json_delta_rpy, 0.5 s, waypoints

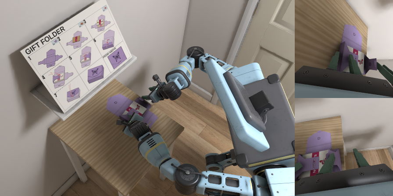R 528 -353 66, 54 -46 -70, -61 -79 5, 58. L 639 -208 34, 29 -69 -66, -55 -69 48, 29. Base. Camera 602 549 1311, -5 -57 -82, -100 5 2

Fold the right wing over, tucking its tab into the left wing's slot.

{"right": {"position": {"x": -20.3, "y": 0.2, "z": -32.5}, "rotation": {"roll": 0.1, "pitch": 0.2, "yaw": -0.8}}, "left": {"position": {"x": 0.1, "y": -0.1, "z": -9.1}, "rotation": {"roll": 1.2, "pitch": 0.2, "yaw": 0.0}, "grip": 0.25}}
